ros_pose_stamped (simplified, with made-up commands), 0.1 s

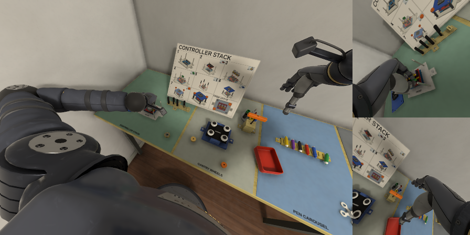R 524 -158 1093, 0 0 -100, 100 0 0, 96, tips 15 -12 123, 21 106 124, 4 106 125, -13 107 122, -28 104 102. L 431 348 875, 6 24 -97, -98 -16 -11, 0, tips 13 -40 124, 16 -56 126, 6 -44 66, -10 -41 58, -21 -40 53. Head 27 53. Camera 116 33 1361, 53 27 -80, 45 -89 0
right_pose: {position: {x: 0.5239, y: -0.1581, z: 1.0929}, orientation: {x: -0.707, y: -0.707, z: 0.000, w: 0.000}}
right_gripper: {position: 0.0960}
right_thumb: {thumb_x: 0.0149, thumb_y: -0.0120, thumb_z: 0.1231}
right_index: {index_x: 0.0211, index_y: 0.1056, index_z: 0.1242}
right_middle: {middle_x: 0.0040, middle_y: 0.1063, middle_z: 0.1253}
right_ring: {ring_x: -0.0125, ring_y: 0.1067, ring_z: 0.1216}
right_little: {little_x: -0.0281, little_y: 0.1043, little_z: 0.1022}
left_pose: {position: {x: 0.4314, y: 0.3478, z: 0.8752}, orientation: {x: -0.761, y: 0.636, z: 0.055, w: 0.115}}
left_gripper: {position: 0.0000}
left_thumb: {thumb_x: 0.0134, thumb_y: -0.0403, thumb_z: 0.1240}
left_index: {index_x: 0.0161, index_y: -0.0561, index_z: 0.1255}
left_middle: {middle_x: 0.0065, middle_y: -0.0440, middle_z: 0.0656}
left_ring: {ring_x: -0.0099, ring_y: -0.0408, ring_z: 0.0583}
left_little: {little_x: -0.0213, little_y: -0.0398, little_z: 0.0530}
head: {pan: 0.471, tilt: 0.931}

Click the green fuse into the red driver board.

right_pose: {position: {x: 0.5239, y: -0.1578, z: 1.0929}, orientation: {x: -0.707, y: -0.707, z: 0.000, w: 0.000}}
left_pose: {position: {x: 0.4322, y: 0.3485, z: 0.8768}, orientation: {x: -0.761, y: 0.642, z: 0.045, w: 0.081}}
left_thumb: {thumb_x: 0.0143, thumb_y: -0.0473, thumb_z: 0.1218}
left_index: {index_x: 0.0172, index_y: -0.0487, index_z: 0.1231}
left_middle: {middle_x: 0.0065, middle_y: -0.0445, middle_z: 0.0643}
left_ring: {ring_x: -0.0105, ring_y: -0.0413, ring_z: 0.0576}
left_little: {little_x: -0.0211, little_y: -0.0402, little_z: 0.0531}
